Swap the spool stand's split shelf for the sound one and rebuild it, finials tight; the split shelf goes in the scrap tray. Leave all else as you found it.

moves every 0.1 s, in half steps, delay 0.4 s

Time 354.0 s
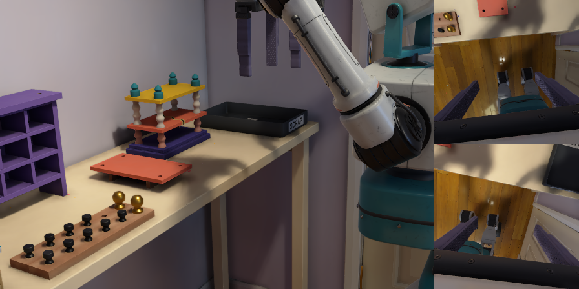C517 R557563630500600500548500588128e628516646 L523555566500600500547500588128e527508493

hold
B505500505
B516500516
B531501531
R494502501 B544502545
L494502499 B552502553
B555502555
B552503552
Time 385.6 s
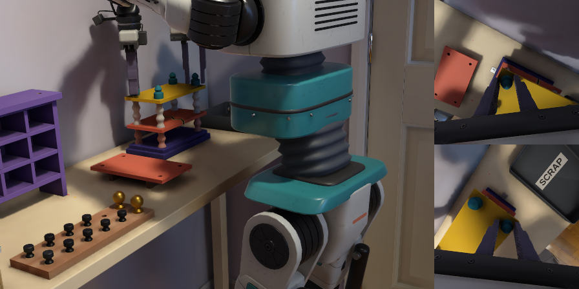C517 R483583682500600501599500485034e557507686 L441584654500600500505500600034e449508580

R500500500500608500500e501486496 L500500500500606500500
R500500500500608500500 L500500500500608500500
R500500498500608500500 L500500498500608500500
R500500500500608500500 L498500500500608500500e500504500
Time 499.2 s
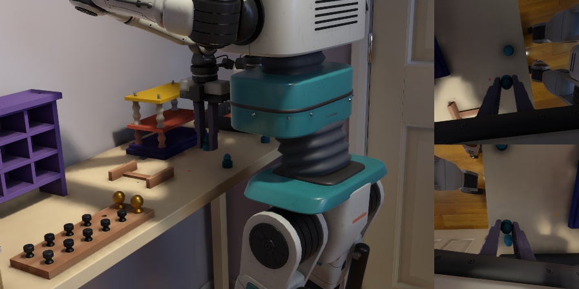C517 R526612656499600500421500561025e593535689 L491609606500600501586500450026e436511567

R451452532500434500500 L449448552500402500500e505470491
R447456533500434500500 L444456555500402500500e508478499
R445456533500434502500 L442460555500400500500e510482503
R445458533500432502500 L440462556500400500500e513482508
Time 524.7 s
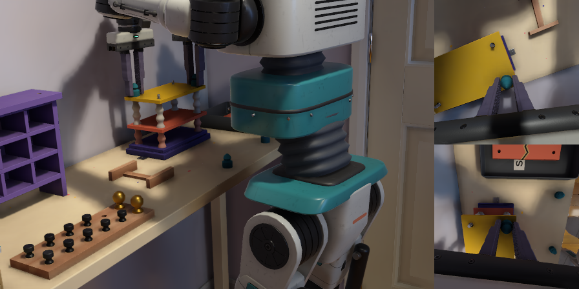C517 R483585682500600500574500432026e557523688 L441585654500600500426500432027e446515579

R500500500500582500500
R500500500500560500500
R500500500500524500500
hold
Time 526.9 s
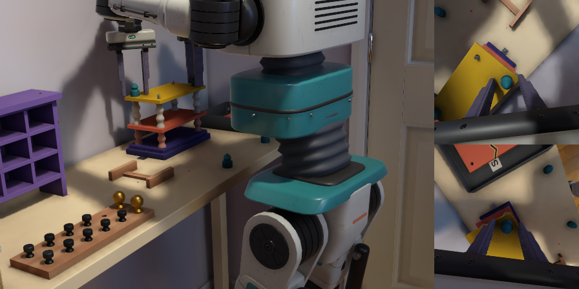C517 R483585682500600500537500407052e557523688 L441585654500600500404500471052e446516579

R536434491500412500500 L540436475500454500500
R556468486500416500500e551488511 L560470462500454500500
R575508482500410500500e571504514 L577510452500448500500
R586538479500400500500e581518511 L592540446500440498500
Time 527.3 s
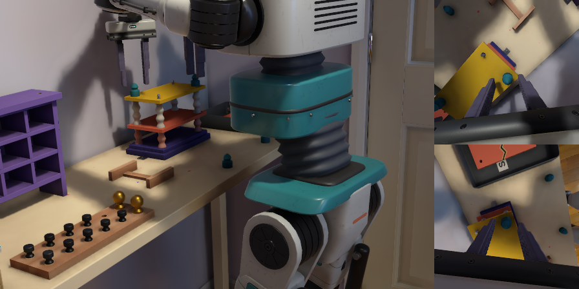C517 R484576682500600500558500418052e557520688 L442575654500600500408500460052e446511579

R588552478498396498500 L597556443498438498500e481504477
R586554477498396498500 L597560443498436498500e489498488
R584556479500394498500 L597562443500436498500e496500497
R584558479500394498500 L597562441498436498500e505504507
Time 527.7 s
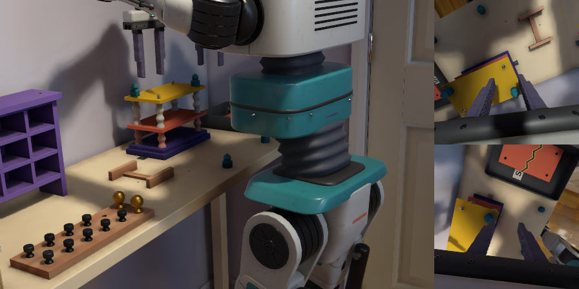C517 R497571679499600501597501475052e568517690 L457572645499600501430500428052e442504572

R579562481498396498500 L595560440498436498500e512504516
R573570482498396498500 L595562442498436500500e517506525
R559580484500394498500 L588570447500436498500e524516534
R544588488500396500500 L577582454500436498500e527526538
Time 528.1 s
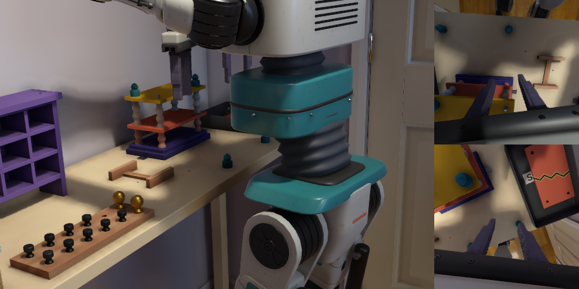C517 R516584674499600501585500553052e587522691 L478585632499600501472501404052e439504568

R525592493500400500500 L551590469498440498500e525538536
R512586498500410500500 L526586485498450498500
R502556500500446500500 L509558495500472500500
R500524500500482500500 L502526498
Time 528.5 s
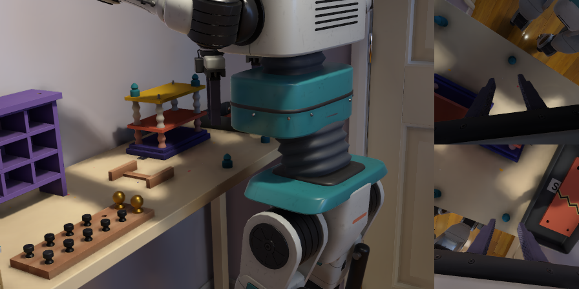C517 R531600670500600500521500598052e603527687 L499600619499600501520501402052e443506574

R500508500 L500508500500498500500
hold
hold
R500498500
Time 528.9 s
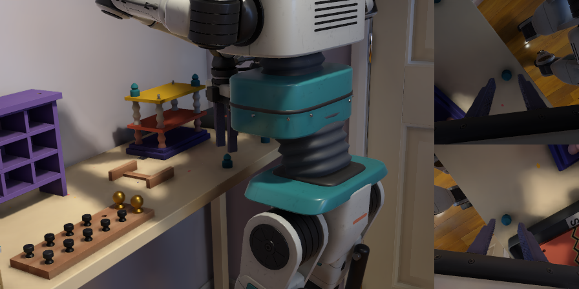C517 R534616670500600500468500595052e605531686 L504616616500600500548500412052e448514580

hold
hold
R500512500 L500510500
R500524500 L500524500
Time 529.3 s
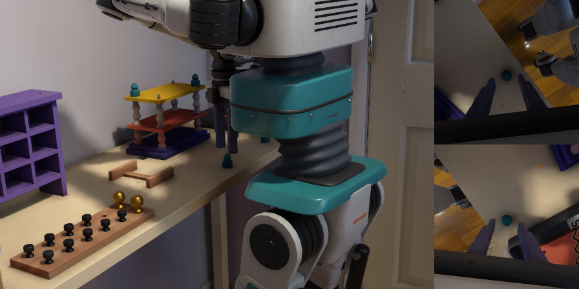C517 R534616670500600500468500595052e605532686 L504616616500600500548500412052e448515580

R500534500 L502536500
R500540500 L502540500
R500536498 L500536500
R500528500 L500526500
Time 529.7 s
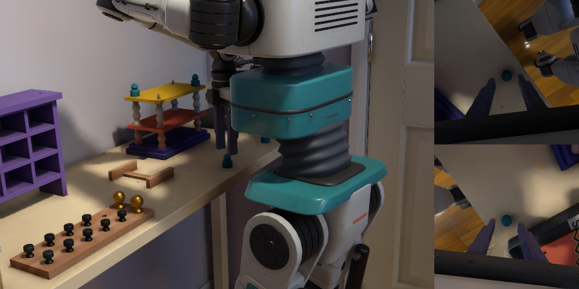C517 R534618670500600500468500595052e605532686 L504618616500600500548500412052e448515580

R500514500 L500514500
R500504500
hold
hold
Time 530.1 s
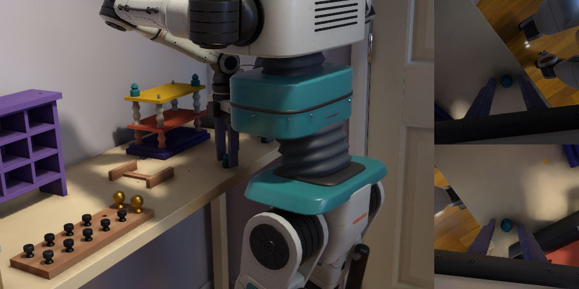C517 R534626669500600500468500595052e603535686 L504626616500600500548500412052e449521582

R500500500500500500460 L500500500500500500460
R500500500500500500460 L500500500500500500460
R500500500500500500460 L500500500500500500460
hold
R500500500500500500467
L500500500500500500469
hold
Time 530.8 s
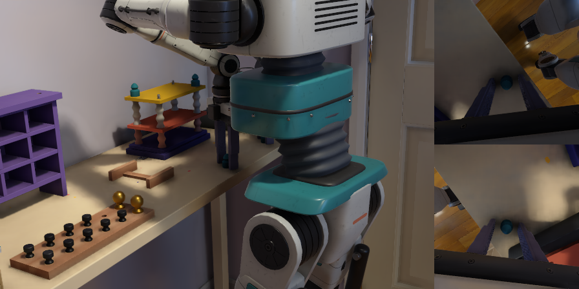C517 R534627670500600500468500595044e603535686 L504627616500600500548500412052e449522582

hold
R500494500 L500494500
R500486500 L500486500
R498462500500486500500 L498466502500478500500
R496430501500464500500 L496442501500436500500e489464488
R492408503500446500500 L489428505500410500500e488454484
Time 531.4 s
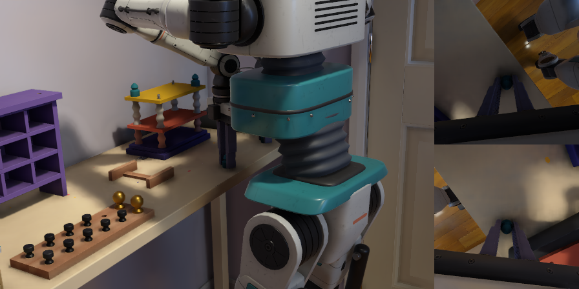C517 R534627670500600500468500595025e603535686 L504627616500600500548500412026e449522582

R485398504500434498500 L485426510500402500500e487452480
R475396509500430498500 L476430513500400500500e487456478
R462396513500430500500 L469434518500400500500e485460476
R449402517500432500500 L461438523498400498500e487464476
